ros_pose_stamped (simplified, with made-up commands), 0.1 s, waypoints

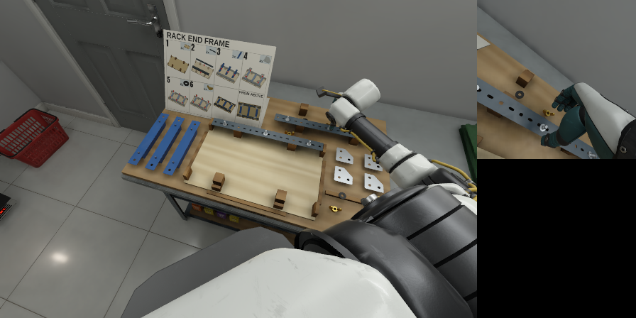R 413 -602 103, 0 -1 -100, 73 -69 1, 55, tips 15 -3 124, 21 67 125, 4 68 125, -13 74 122, -27 76 109. Base. Head -26 57. Camera 53 -37 709, 48 -23 -84, -44 -90 0
pose: {position: {x: 0.4127, y: -0.6018, z: 0.1032}, orientation: {x: 0.918, y: 0.395, z: 0.000, w: 0.003}}
gripper: {position: 0.0553}
thumb: {thumb_x: 0.0152, thumb_y: -0.0027, thumb_z: 0.1242}
index: {index_x: 0.0210, index_y: 0.0673, index_z: 0.1253}
middle: {middle_x: 0.0042, middle_y: 0.0678, middle_z: 0.1247}
ring: {ring_x: -0.0127, ring_y: 0.0744, ring_z: 0.1221}
little: {little_x: -0.0274, little_y: 0.0764, little_z: 0.1090}
base: {forward: 0.0000, left: 0.0000, turn_left: 0.000}
head: {pan: -0.451, tilt: 1.001}

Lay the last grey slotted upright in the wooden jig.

pose: {position: {x: 0.4140, y: -0.6010, z: 0.0869}, orientation: {x: 0.919, y: 0.395, z: 0.004, w: 0.005}}
gripper: {position: 0.0551}
thumb: {thumb_x: 0.0153, thumb_y: -0.0031, thumb_z: 0.1239}
index: {index_x: 0.0206, index_y: 0.0676, index_z: 0.1244}
middle: {middle_x: 0.0051, middle_y: 0.0689, middle_z: 0.1247}
ring: {ring_x: -0.0129, ring_y: 0.0752, ring_z: 0.1223}
little: {little_x: -0.0273, little_y: 0.0765, little_z: 0.1089}
base: {forward: 0.0000, left: -0.0005, turn_left: 0.001}
head: {pan: -0.451, tilt: 0.997}
